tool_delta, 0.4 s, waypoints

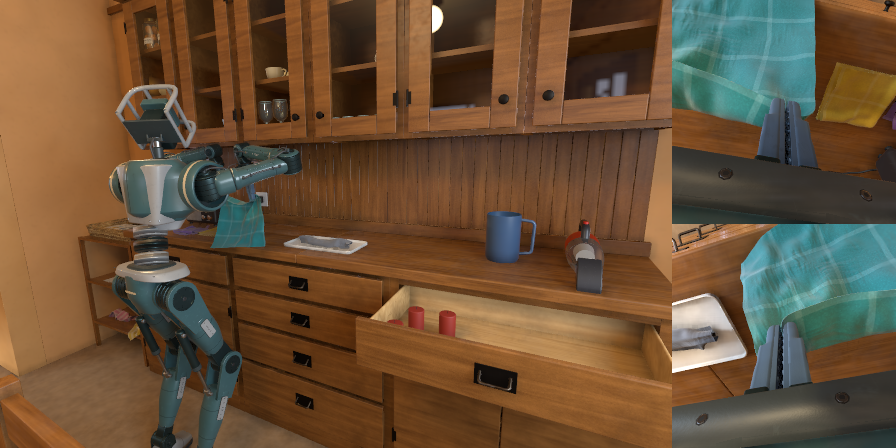R -383 193 1636, 9 99 14, -86 0 52, 2. L -539 193 1732, 9 99 14, -85 0 52, 2. Base. Camera 599, -1 20 98, 100 3 0

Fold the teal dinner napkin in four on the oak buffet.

R455497509500481501501 L454497510500482501501 B500500500
